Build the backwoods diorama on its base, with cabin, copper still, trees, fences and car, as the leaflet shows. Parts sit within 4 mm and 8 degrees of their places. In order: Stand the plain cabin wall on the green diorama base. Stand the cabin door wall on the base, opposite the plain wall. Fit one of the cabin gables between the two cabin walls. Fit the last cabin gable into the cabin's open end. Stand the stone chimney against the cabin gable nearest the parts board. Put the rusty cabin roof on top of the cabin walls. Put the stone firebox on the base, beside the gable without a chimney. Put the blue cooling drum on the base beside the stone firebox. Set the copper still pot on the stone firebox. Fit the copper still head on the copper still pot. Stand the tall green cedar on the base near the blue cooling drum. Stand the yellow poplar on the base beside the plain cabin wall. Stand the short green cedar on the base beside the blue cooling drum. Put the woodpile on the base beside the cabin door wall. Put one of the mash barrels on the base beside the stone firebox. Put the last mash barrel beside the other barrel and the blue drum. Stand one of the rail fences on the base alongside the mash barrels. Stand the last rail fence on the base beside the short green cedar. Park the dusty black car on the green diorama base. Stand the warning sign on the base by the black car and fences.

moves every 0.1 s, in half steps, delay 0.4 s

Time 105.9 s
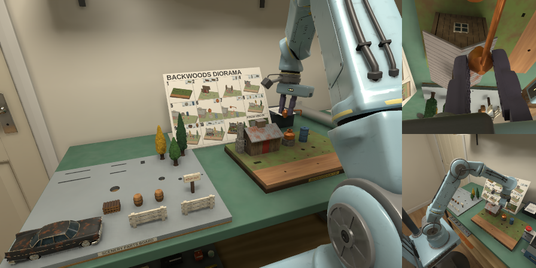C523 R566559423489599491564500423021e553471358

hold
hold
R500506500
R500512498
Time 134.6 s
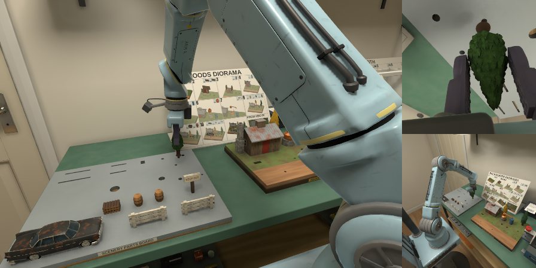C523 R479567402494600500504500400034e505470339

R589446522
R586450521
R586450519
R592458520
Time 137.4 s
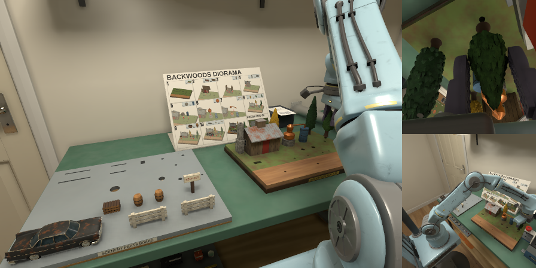C523 R607570432493600502507502400034e569485370

R500508500
R500510500
R500506500
R500504500
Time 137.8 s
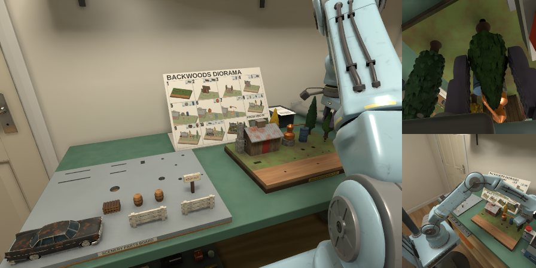C523 R607571432493600502507502400034e569485370

R500504500
R500504500
R500504500
hold
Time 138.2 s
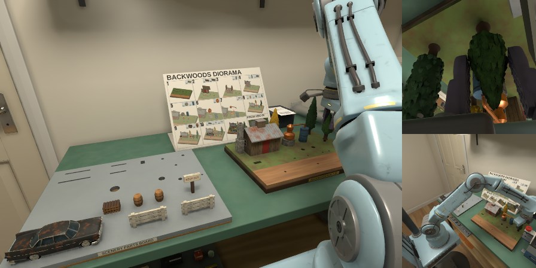C523 R607572432493600501507501400034e569486371

hold
hold
R500506500
R500510500500500502510
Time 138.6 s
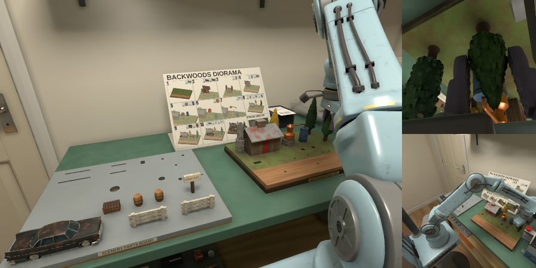C523 R607573432493600501507501400034e569487371

R500508500500500502508
R500502500500500500500
hold
hold
R502496502
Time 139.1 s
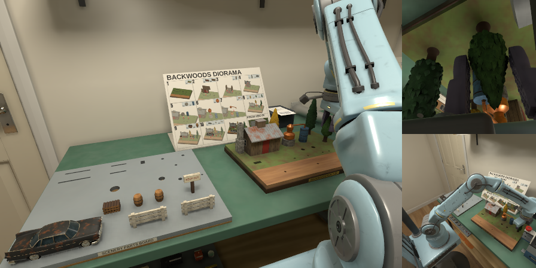C523 R607575432492600501507501400039e569487371

R501490504
R499478504
R500462502
R498440500
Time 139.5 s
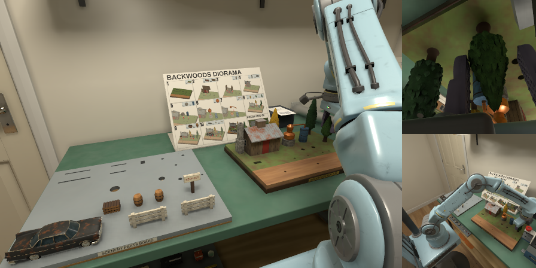C523 R607575432492600501507501400042e569488371

R493428496500500500489
R476438487
R455456479500498500500
R429476466
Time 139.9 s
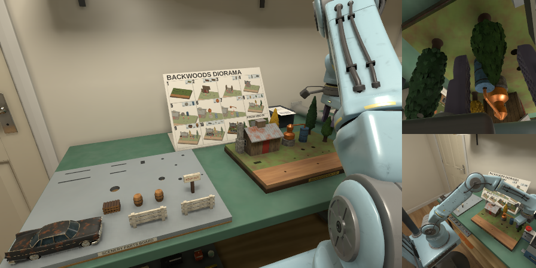C523 R607568433492600501507501400042e569486370

R413494458500496502500
R405504455
R403508452498496502500
R400508449498494502500
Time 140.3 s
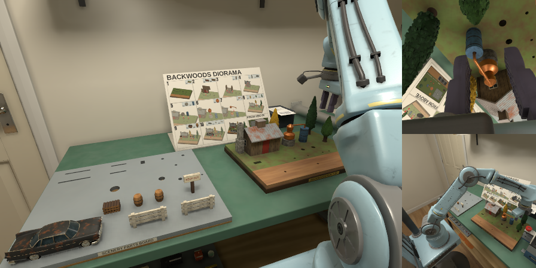C523 R600556429493600501508502400031e565478364

R403508452
R402510452500496502500
R403510452500496502500
R403510452500496502500
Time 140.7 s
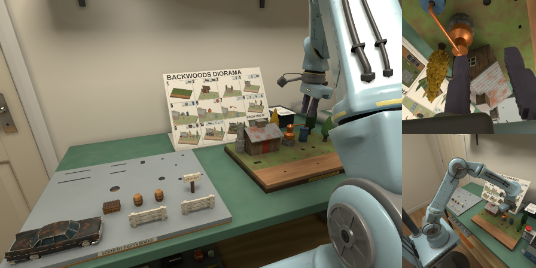C523 R579557419491600500511501401031e553468355

R403510452498496502500
R403510452498496502500
R403510452500496502500
R403508452500496502500
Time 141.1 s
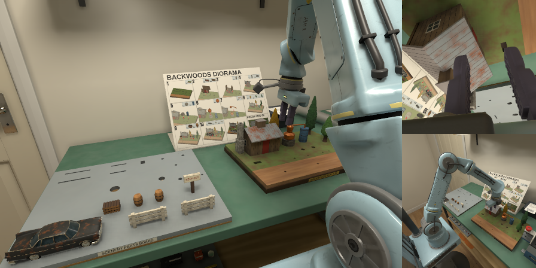C523 R558559408491600500514501401031e544462345

R403508454500496502500
R403510454500496500500
R403510452500494502500
R400510449
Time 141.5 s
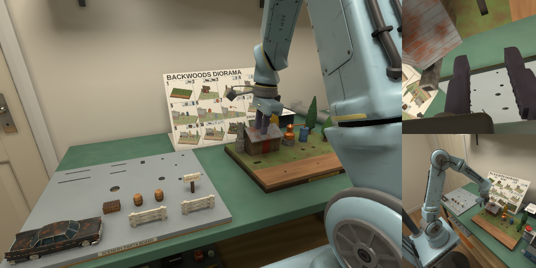C523 R536561397490599499517501401031e536458337

R403510452498496502500
R405508455
R403510452500496502500
R402510450500494502500
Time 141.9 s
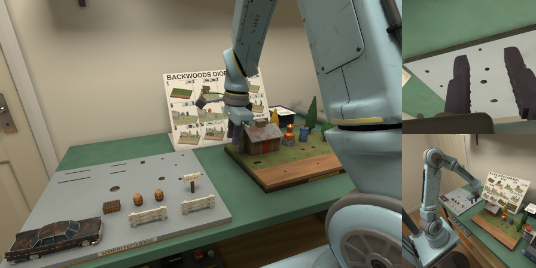C523 R515563386489599499520501402031e529456330

R403510452
R403512454500496502500
R402514452500496502500
R403516452500496502500
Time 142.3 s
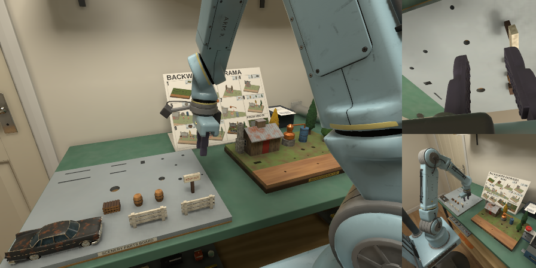C523 R493565376488599497523500403031e522456325

R405520453500496502500
R405522453500496502500
R405526453500496502500
R416530459500496502500
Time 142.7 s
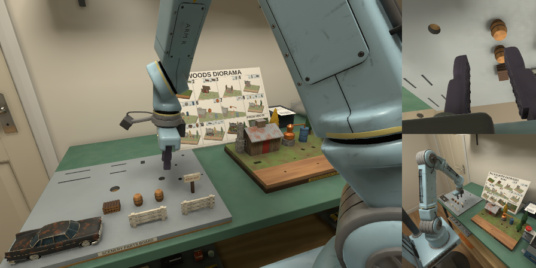C523 R472568365488599497526500403031e512458321

R427536465500496502500
R455536479
R480532490
R493520496
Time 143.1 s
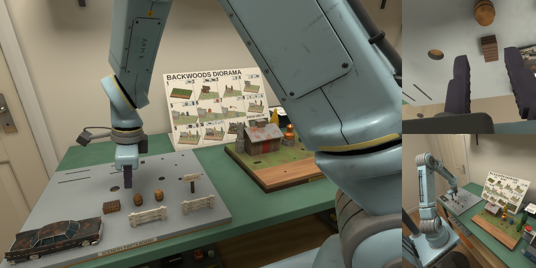C523 R451574355487599496529500404031e500463318

hold
hold
hold
hold
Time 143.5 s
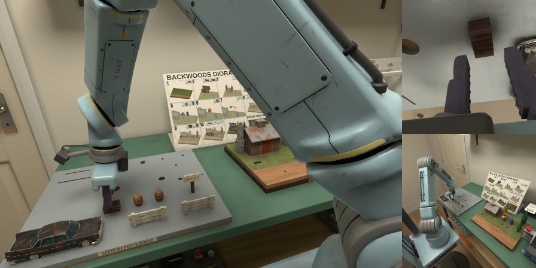C523 R443581350487599496530500405031e491469317

hold
R502508500
R504516499
R502522498
R501526496498500500500
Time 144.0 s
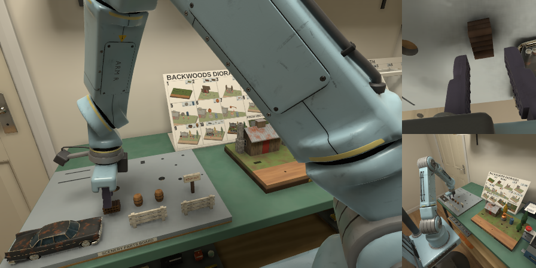C523 R442581350486599496530500405031e491470317

R501520496
R500508498
R500502498
hold
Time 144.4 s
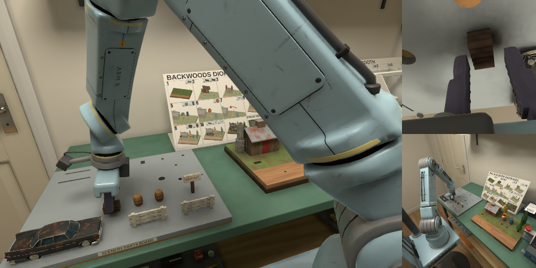C523 R443585350486599496530500405031e490471318

R500500500500500500486
hold
hold
hold
R500500500500500500495
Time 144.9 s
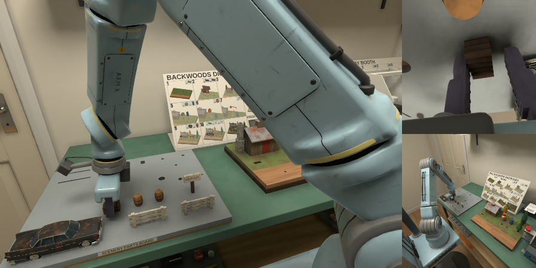C523 R443587350487599495530499405031e488472320

hold
hold
hold
hold
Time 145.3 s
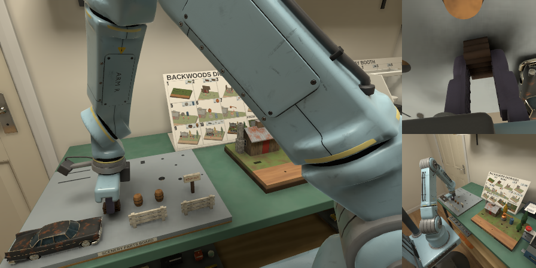C523 R443587350486599495530499405019e488472320

hold
R502484500
R504466503
R515444507
R530432514
R552436525
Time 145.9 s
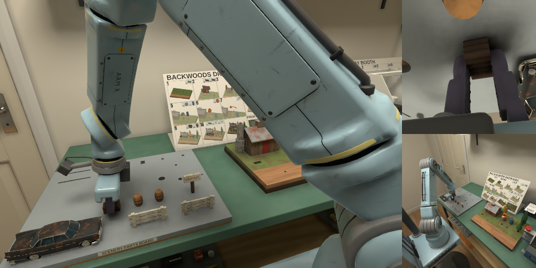C523 R443587350487599495530499405019e488472320

R571448534
R586468542500498498500
R593480545
R595484545500500500500
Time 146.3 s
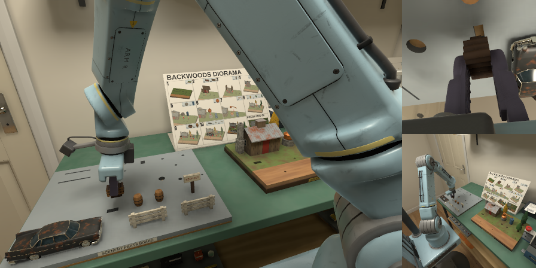C523 R448574352486599495530499405019e495466316

R595486545
R597490546
R595494547
R595494547500498500500
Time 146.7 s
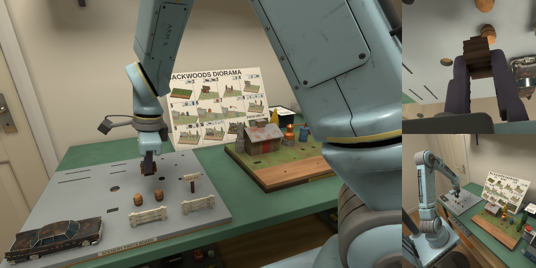C523 R467567361487599495531500405019e508459318

R595496545
R597496546
R597496546
R598496548
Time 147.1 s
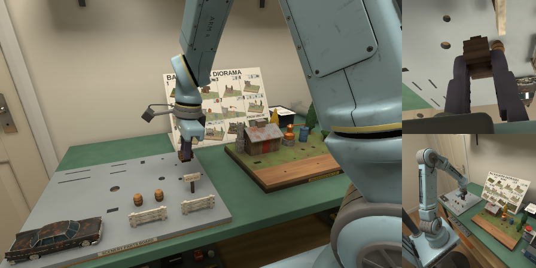C523 R488565372486599495531500405019e519456322

R597496548
R597500546
R593504543500498498500
R580516538
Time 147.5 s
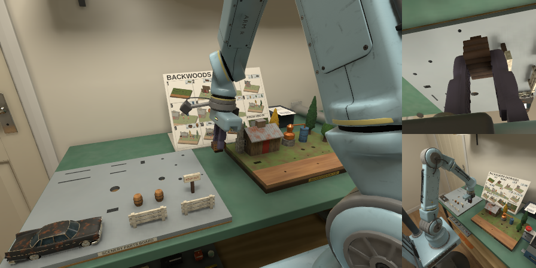C523 R510564382486599495532500405019e528455328

R565530531
R539550520
R516564509
R504558503
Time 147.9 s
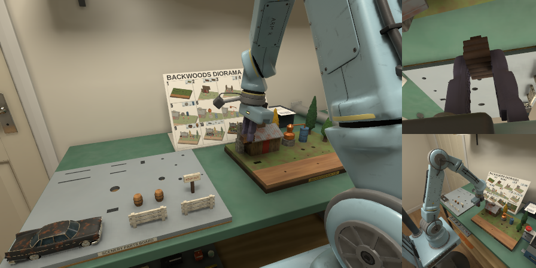C523 R530564392486599495533500406019e534457335

R500542500
R500520498
hold
R500500500
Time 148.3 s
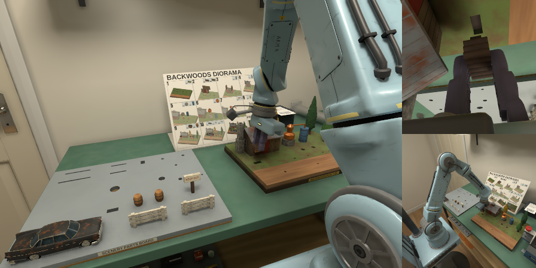C523 R538576396487599495533499406019e537462345

hold
hold
R500506498
R500512498500500502500
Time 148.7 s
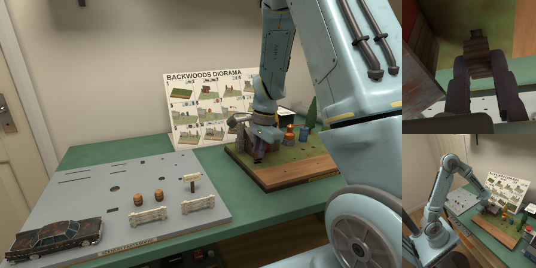C523 R538580396487599495533500405019e537465349

R500512498
R500508498
R498506500
R500506500
R500506500
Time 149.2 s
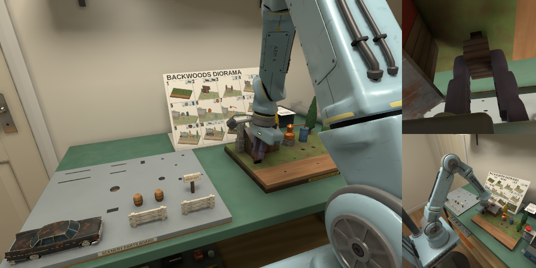C523 R538581395486599495533500406019e537465350

R500508500
R500510500
R500508500
R500504500
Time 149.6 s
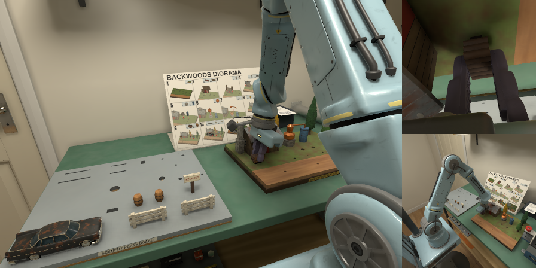C523 R538583395486599495533500405019e537466351

hold
hold
R500502500500500500510
R500502500500500500508
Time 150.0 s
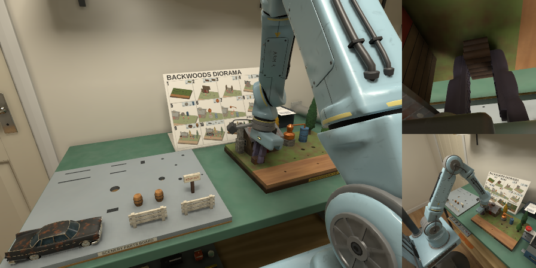C523 R538585395486599495533500405019e537467352

hold
hold
R500498500
R499496504
R497486504
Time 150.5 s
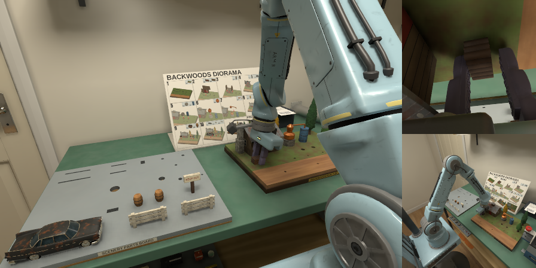C523 R538585395486599495532500405029e537467352

R498472502
R500454500
R502436500
R493430496500500500505
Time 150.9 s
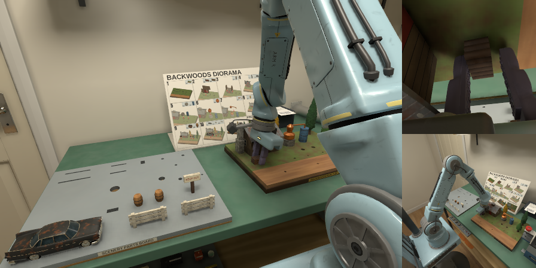C523 R538584396486599495533500405027e537467352

R478438489
R457458479
R437476469
R420490460
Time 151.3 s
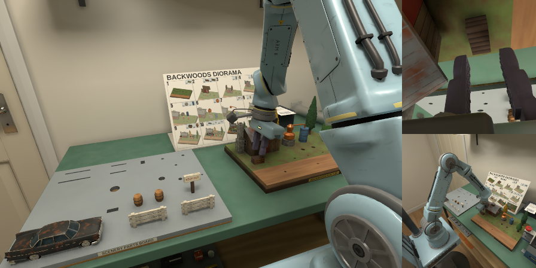C523 R538575396486599495532500405027e537462345

R413500456500502502500
R407504453
R407506455
R407506455
